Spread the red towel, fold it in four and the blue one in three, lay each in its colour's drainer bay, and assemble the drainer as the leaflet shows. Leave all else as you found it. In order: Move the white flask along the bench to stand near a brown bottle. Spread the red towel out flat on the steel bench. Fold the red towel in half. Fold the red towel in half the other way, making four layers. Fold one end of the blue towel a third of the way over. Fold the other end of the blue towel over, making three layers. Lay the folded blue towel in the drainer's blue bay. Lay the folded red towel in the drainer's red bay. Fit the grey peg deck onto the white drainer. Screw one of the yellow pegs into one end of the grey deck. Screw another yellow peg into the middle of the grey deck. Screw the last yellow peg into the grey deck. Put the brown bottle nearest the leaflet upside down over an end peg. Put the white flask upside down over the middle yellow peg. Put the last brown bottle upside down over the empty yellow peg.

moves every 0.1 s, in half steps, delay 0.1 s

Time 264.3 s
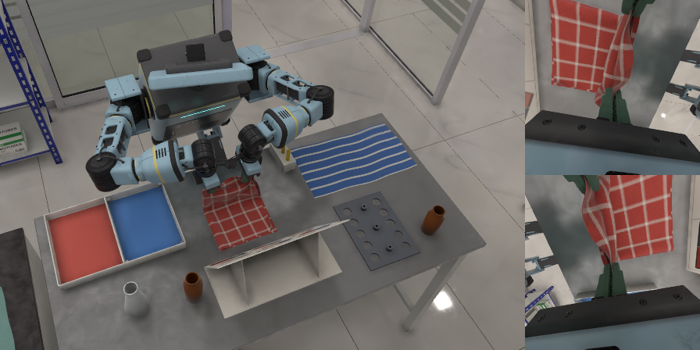C552 R474847503506599509540506409002e395808490 L502847516489599503460493591003e564799566

hold
hold
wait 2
R513520473503500501500 L515520472503500501500e493508490
R527540445504500503500e524518499 L529540444505500502500e488522482
R534552432506500503500e531520499 L534552432505500502500e485534476
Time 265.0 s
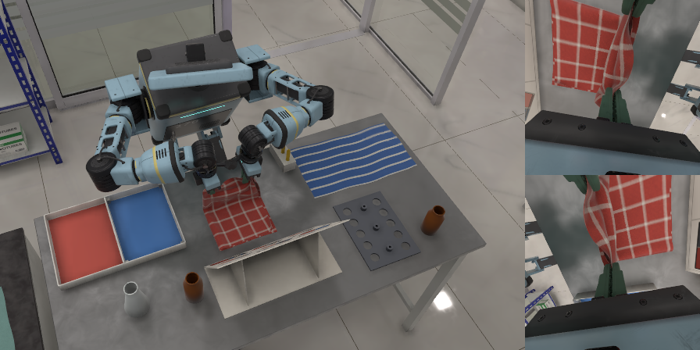C552 R475850500505599511540508409002e397810490 L504850512489599504460492591003e563801564

R531550434 L532550436504500503500e482532475
R526550443503500501500 L529550444503500501500
R522550448 L525550448503500501500
R523550449503500501500 L523552449
R521554450 L521554450
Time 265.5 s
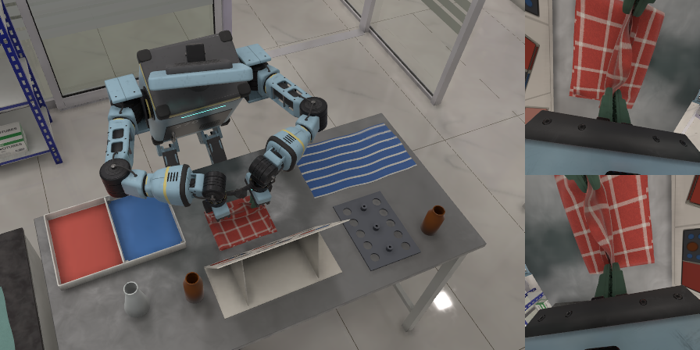C552 R482862485503599514540512409002e404815490 L511862498487599508460488591003e559809559

R520554453501500502500 L522554452501500502500
R520550456501502502500 L520550456503500501500
R513532473 L513532473
hold
L500500500
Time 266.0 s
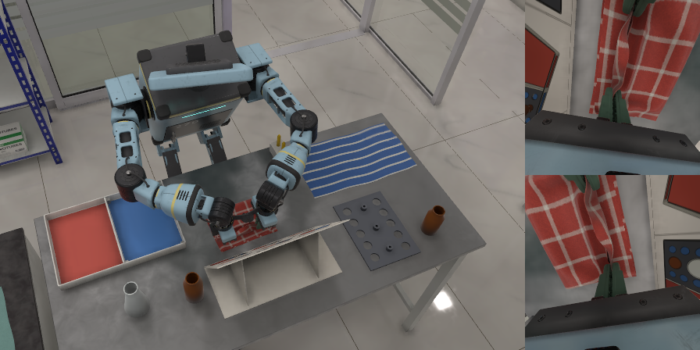C552 R487875474502599517540515409002e413822491 L516875487487599510460485591003e551817553

hold
R499500498
hold
hold
R500500500500500500532 L500498500500500500531
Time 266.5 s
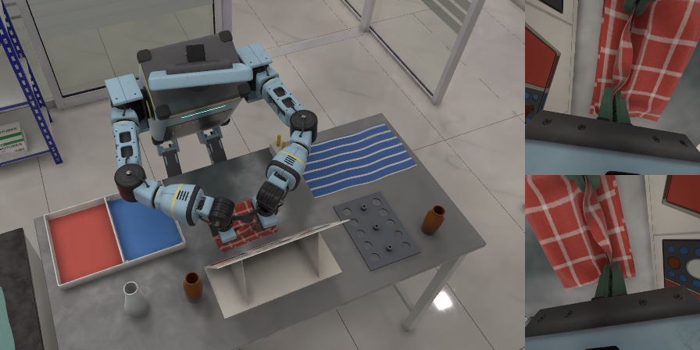C552 R487875474502599516540514409002e413822491 L516875486487599509460486591003e552817553

R501498497 L501498497
L501498497
R504496495500498500519 L502496495500500500521
R511488478499500498500 L509490479
R517472464496500497500 L515480465497500499500e473488487
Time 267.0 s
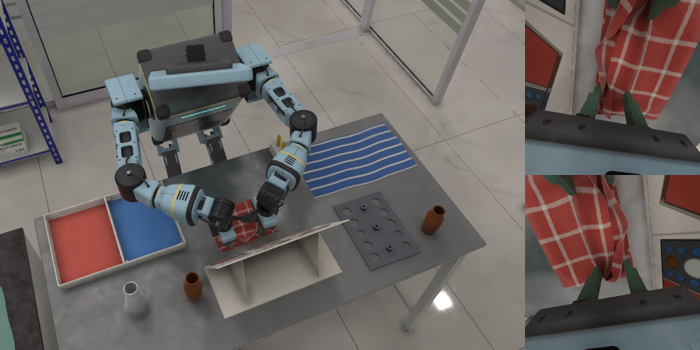C552 R487875473502599516540514409040e413822491 L516874486487599509460486591040e551817552

R511444474489500497500e506462503 L513454473491500496500e487470498
R504418491485502492500e483448498 L503426489486498494500e509454513
R498412496484512491500e471450497 L492418498480494497500e526454520
R494430492486524491500e469464496 L482436496480488504503e529468521
R494456485491532491500 L476466488481482510500e525486518
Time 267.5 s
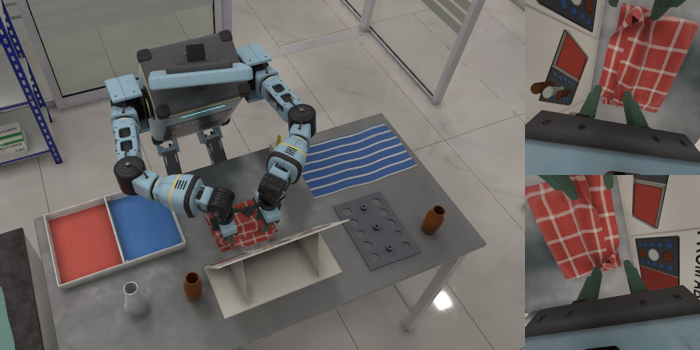C552 R489859468508599506537503407040e413812492 L517861481489599499458496591040e550809553

R494476480495536491500 L469492485482478517500e525504514
R494486480498536492500 L467506484483478520500e523512513
R492488481499536494500 L466512487484478522500
R493486483498536492500 L466510487483476520500
R492488481500538491500 L467514486483476520500
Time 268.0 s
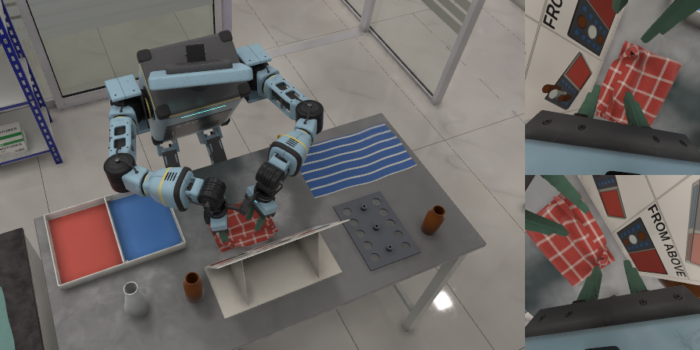C552 R487851463516599496502496400040e406809491 L508858477476594478440503580043e558810557

R492490481500538491500 L468512483483476520500
R492490481498536492500 L469512485483476520500
R491488482498536492500 L469510485483478520500
R491488482499538494500e487490500 L470510486485480519500
R492490481499538494500e489488501 L482506491491486514500
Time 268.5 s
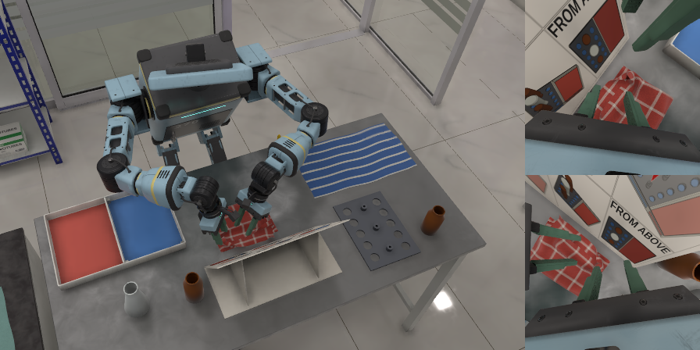C552 R485848458521597489471496404040e402808490 L501861473467586460424502565043e561815559

R492488481498536492500e487490500 L494502497
R491488482496536493500
R490488481496538493500
R490490481497538495500
R490488481497536495500
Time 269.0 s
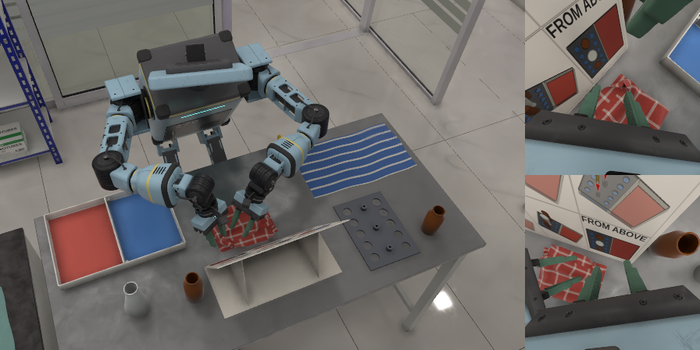C552 R483845453522595479439496421040e399806490 L498861472465582454420500561043e562816560

R490488481495536496500
R490488481494538497500
R490488481494538497500
R490488481494538497500e500486504
R488488482494536497500e506482503
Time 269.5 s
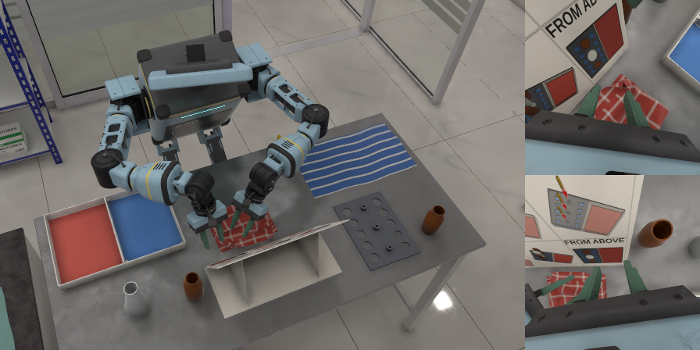C552 R480842448517593468416497446040e399804491 L498862472465582455421500561043e562816560

R488488482495536498500
R488490482493538499500
R488490482491538500500
R486488482493538499500
R486486482493536499500
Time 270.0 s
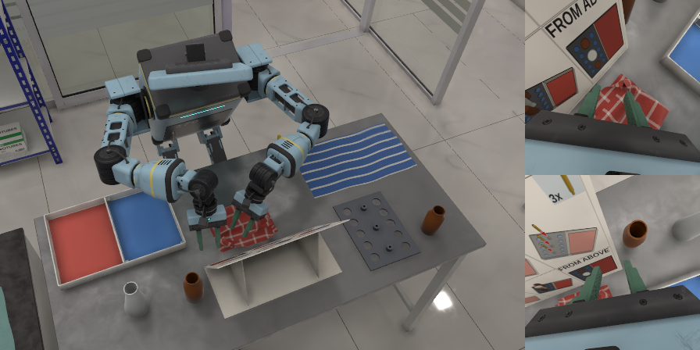C552 R477839443505591458402496479040e402800492 L498862472465582455421500561043e562816560

R486488482491536500500
R486490482491536500500
R486488482491538500500
R487488484494538501500e528488510
R487488484494536501500e531486511
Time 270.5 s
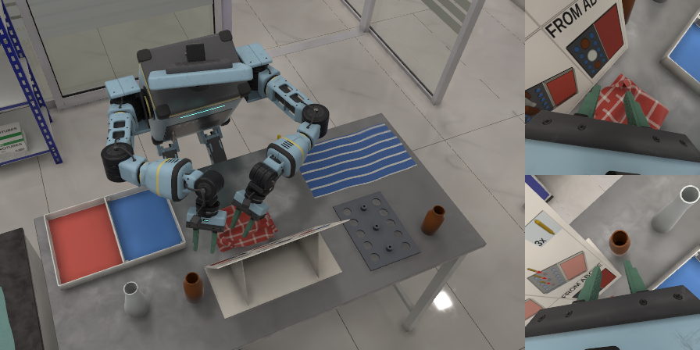C552 R473835438490587452401496514040e407799493 L498862472465582455421500561043e562816560

R487488484491536500500
R487488484491538500500
R487488484493538499500
R486488487493538499500
R486490487492534502500
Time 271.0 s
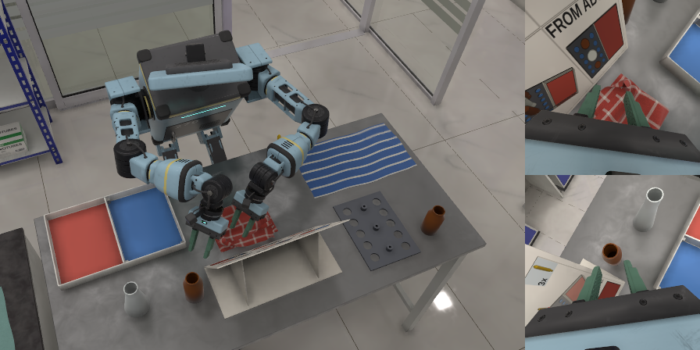C552 R469832434473584453412498547040e416797496 L498861472465582455421500561043e562816560

R494494492494520501500
R498498496
hold
R498500501500500500500
R500500500
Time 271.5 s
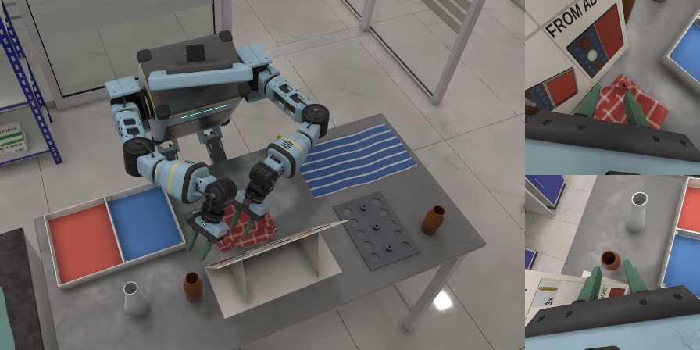C552 R468830432465582454421500561040e422797497 L498862472465582455421500561043e562816560

hold
hold
hold
B499502507
B497505521
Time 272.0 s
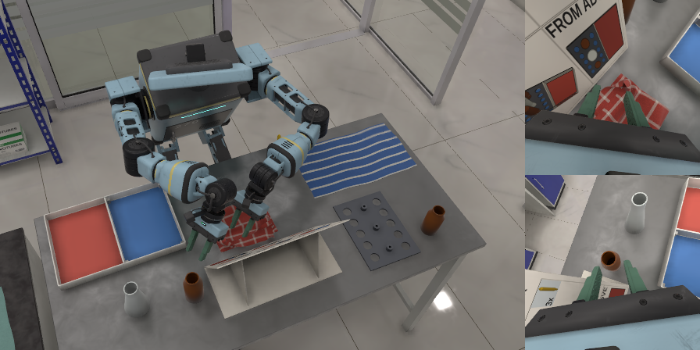C552 R468830432465582454420500561040e422797497 L498862472465582455420500561043e562816560

B495509536
B493512549
B491515559
B489517568
B489517572
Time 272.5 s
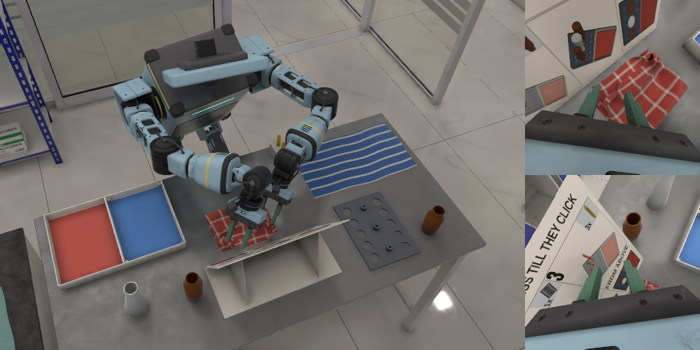C552 R502831444473582449411500547040e442797500 L525862489473582449411500546043e572816582

B489517574
B489517572
B489516567
B491514560
B493512549
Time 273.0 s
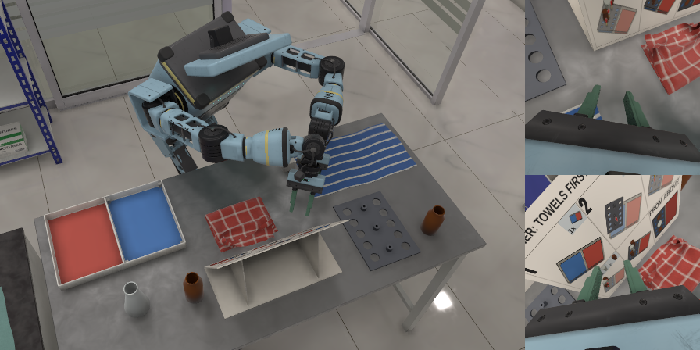C552 R550830475487582444402500522040e478797513 L561862524487582444402500522043e581816626

B495509536
B497505522
B500502510
B506503510
B513507522
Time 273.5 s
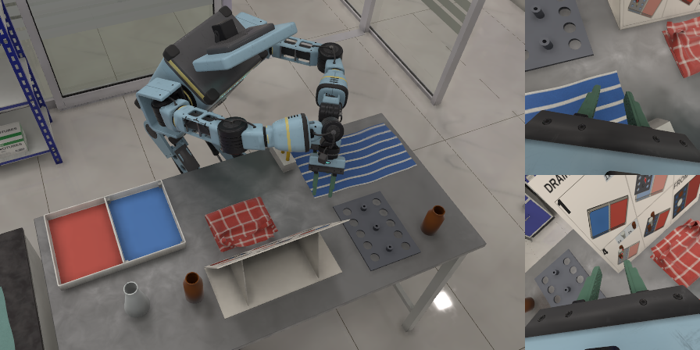C552 R566830489494582443401500512040e494797522 L572861539493582443401500512043e582816647

B521512539
L506502503500500500500 B529517552
B535520562
L503502501 B538522569
B540524573
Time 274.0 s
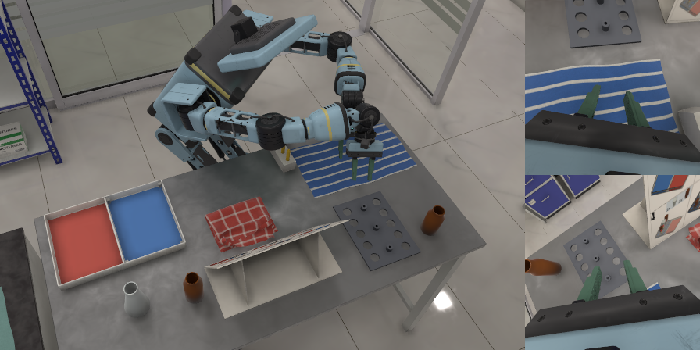C552 R606830510503582443400500494040e523797528 L603861560503582443400500494043e592816665

B540524573
B538523571
B535521565
B531518556
B524514544
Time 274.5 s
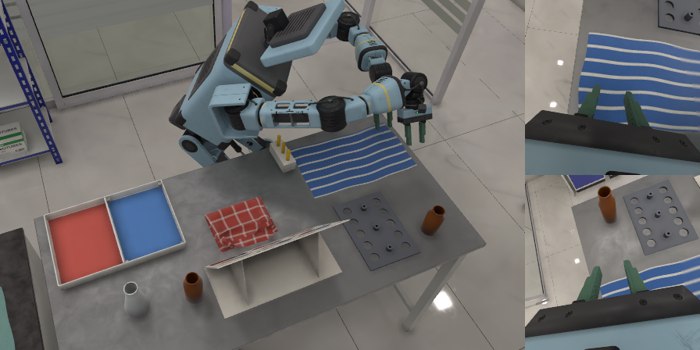C552 R657831554518582445405500469040e573797550 L641862601518582445405500469043e604816701

B517509531
B509505516
hold
hold
hold
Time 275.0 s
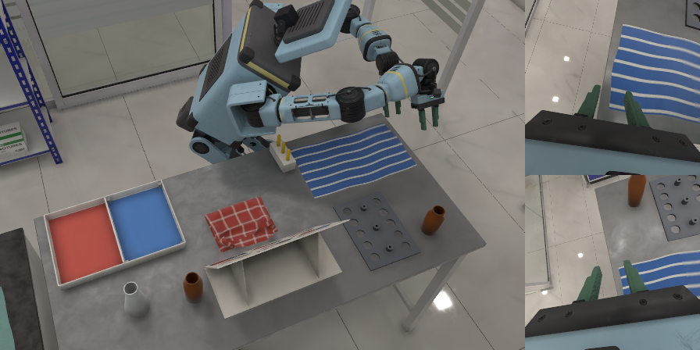C552 R669830569522582447408500462040e590797562 L650862616522582447408500462043e606816715

hold
hold
hold
hold
R499508498 L500502496
R498546492 L499514476500504500500
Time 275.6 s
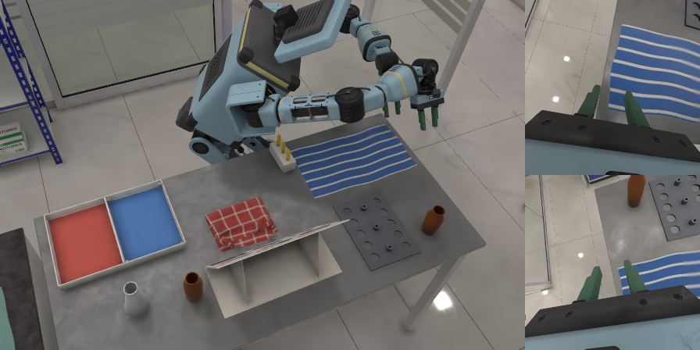C552 R669830569522582447408500462040e590797562 L650862615522582447408500462043e606816714

R498586483500502500500 L498526458500506500500
R497608477500504500500 L500522466
R497608477500504500500e500550466
R494606480e502546474
R493598483500502500500e500542479
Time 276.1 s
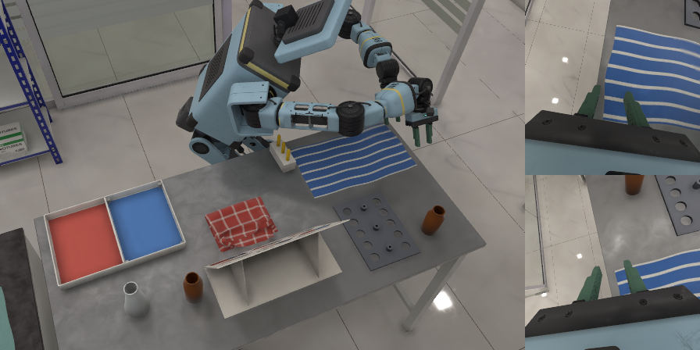C552 R668852565521582446407500463040e590807554 L650865609521582447407500464043e606819709

R495564487e500528487
R500522496e500512496
hold
hold
hold
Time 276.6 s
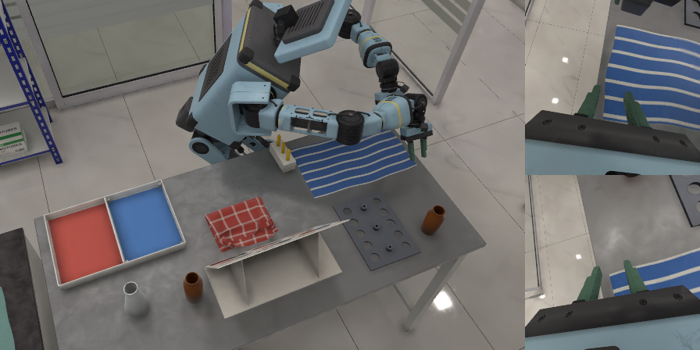C552 R667865562521582446407500464040e590814551 L649865609521582447407500464043e606819709

hold
R496522514500496500500 L488522516500496500497
R494544528500492500500 L478542532500492500500
R494550528 L481550533
R499542519500496500500 L488542520500496500500e497512520
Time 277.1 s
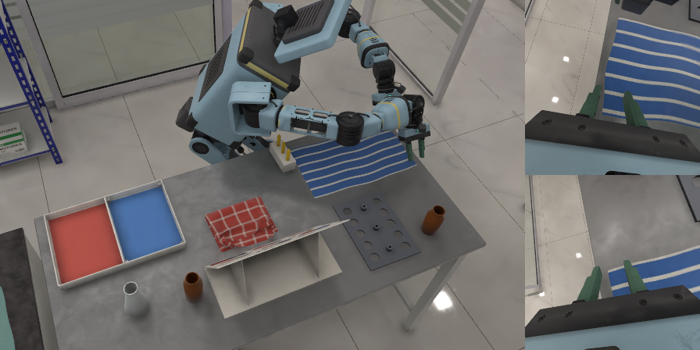C552 R667870565522582447408500462040e591816551 L647870613522582447408500461040e606820713

R499538507 L493540508e498510508
R499532503 L496532502
R500518500 L501520502
hold
hold
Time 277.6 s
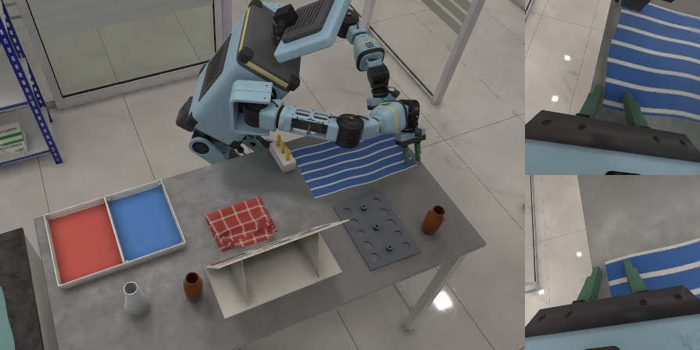C552 R666878568523582447408500460040e591820553 L645878615524582447408500460040e605824716

R496510497501500502490 L496510497501500502490
R491510496501500502480 L492510498501500502480
R488510495 L489510497
R490510494502500499490 L492510498502500499490
R492510493502500499490 L491510496503500501490
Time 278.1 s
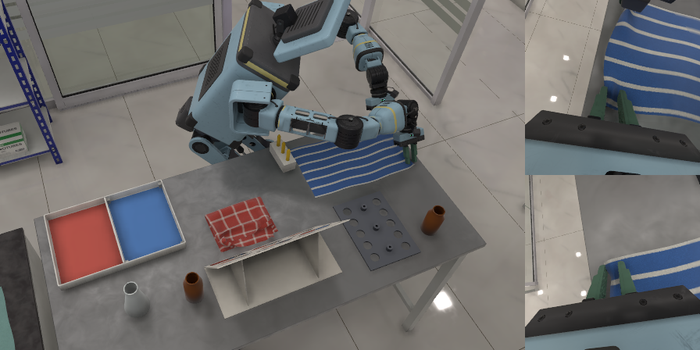C552 R665878567523582447408500460020e591820551 L644878615523581447408500460019e605824716

R490510494501500502492 L491510496503500501494
R490510494501500502495 L488510495
R490510494 L488510495501500502495
R493508495
L496508497
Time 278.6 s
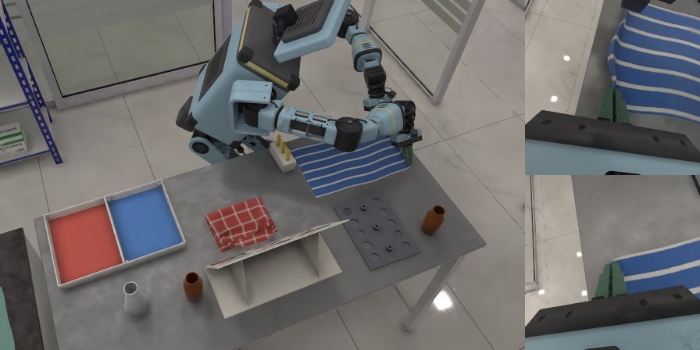C552 R662878566524582447409501460003e589819547 L641878614523581447409500460002e606824715

L499508498503500501500
hold
hold
R499478498 L500478500
R499448498e498470496 L500448500
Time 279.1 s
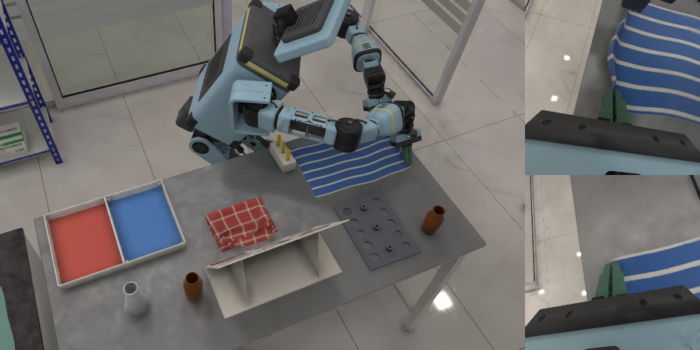C552 R662878566524582447409501460003e589819547 L641878613524582447409500460002e606823715

R500426500e496456497 L500426500e499458503
R499426503 L498426501e498454501
R504426503502500499500 L503426501501500497500
R506430503501500497500 L505430502
R509428504502500495500 L508428502503500496500
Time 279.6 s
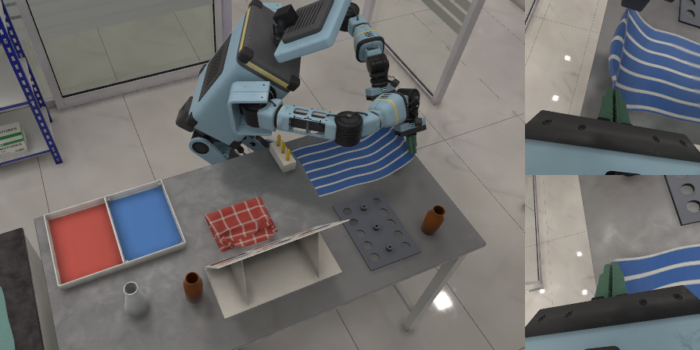C552 R662861566523582448409500460003e589810547 L641861614524582448409501460002e605814716

R510434506502500495500 L509434504502500495500
R506460503 L506458503
R503486501
hold
hold
